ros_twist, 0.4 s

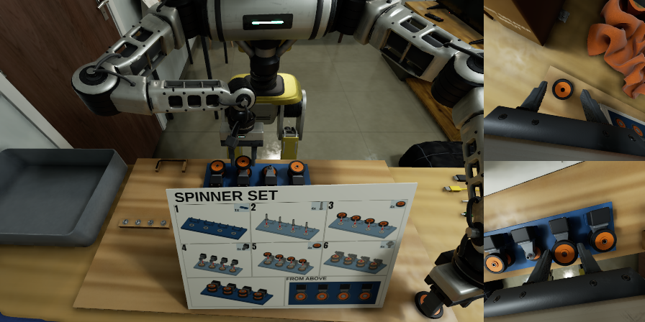R 303 -62 88, 16 0 -99, 0 -100 1, 49. L 636 349 65, 28 8 -96, 25 -97 -1, 64. Base. Camera 701 -24 593, -62 -6 -78, -5 100 -4

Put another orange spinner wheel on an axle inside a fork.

right_twist: {linear: {x: 0.001, y: 0.001, z: -0.034}, angular: {x: 0.03, y: 0.00, z: -0.02}}
right_gripper: {position: 0.039}
left_twist: {linear: {x: -0.002, y: -0.001, z: -0.074}, angular: {x: -0.01, y: -0.01, z: 0.01}}
left_gripper: {position: 0.064}
cmd_vel: {linear: {x: 0.000, y: 0.000}, angular: {z: 0.000}}
